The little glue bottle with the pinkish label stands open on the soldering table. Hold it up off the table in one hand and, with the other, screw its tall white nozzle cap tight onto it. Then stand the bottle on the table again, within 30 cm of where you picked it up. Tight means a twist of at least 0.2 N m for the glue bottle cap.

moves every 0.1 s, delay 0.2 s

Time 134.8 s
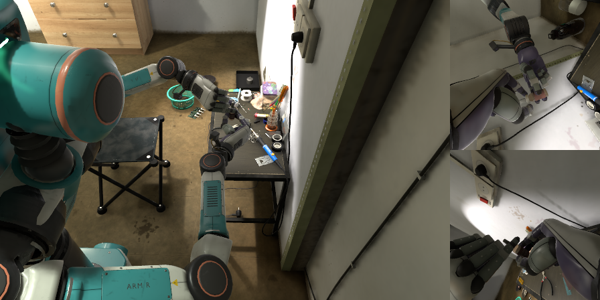C546 R503648432476494597597507524014t515532621i523560622m506561622r492528565l484531556e485648300 L502640434590540516481503598003t515466621i516429623m507467572r492471566l483469557e381644445

Lm500498507r500499503l500500506
L500499499501500499500t500503501i499501500m499497506r500499503l500499507
L498500497507500497500i500502500m499499503
L496501495512501495500t500501500i500503500m500499503r499499503l500498504
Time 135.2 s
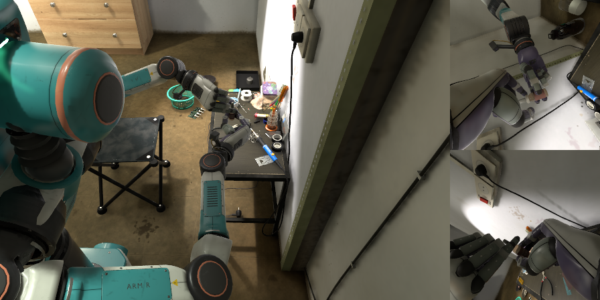C546 R503648432476494597597507524014t515532621i523560622m506561622r492528565l484531556e485648300 L502640434590540516481503598012t515473621i515428623m507465580r492470572l482469565e381644445

L497500496509501496500i500502500r499499503l500499502
Lm500499502l500499502
Lm500500503r500500501
hold
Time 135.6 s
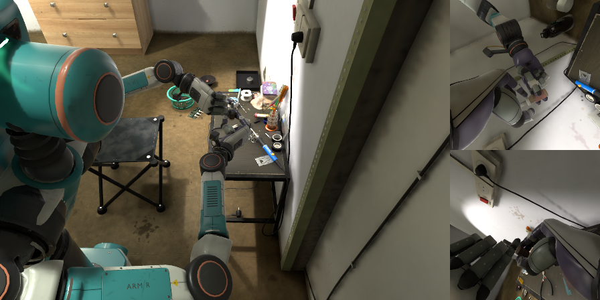C546 R503648432476494597597507524014t515532621i523560622m506561622r492528565l484531556e485648300 L502640433592533520482492598012t515474622i515431623m507464584r491468577l482468569e379644443

Lm500500502
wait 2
L499500501t500497500i501506499
L498501502t500496500i501507499
Lt500496500i500504499
Lt500496500i499496500
Lt500496500i500495500
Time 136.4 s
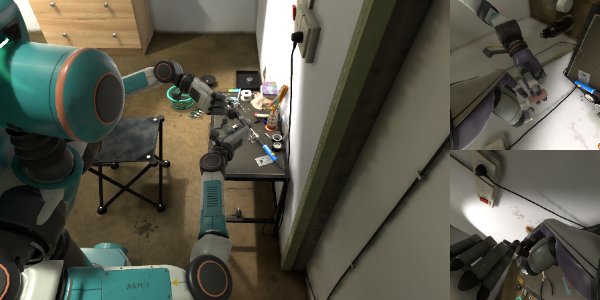C546 R503648433476494597597507524014t514532621i523560622m506561622r492528565l484531556e485648300 L501640433592533520482492598007t515471622i515435622m507464587r491468578l482468570e378645442

Lt500496500i500495500
Lt500496500i500495500
Lt500496500i500495500
Lt500497500
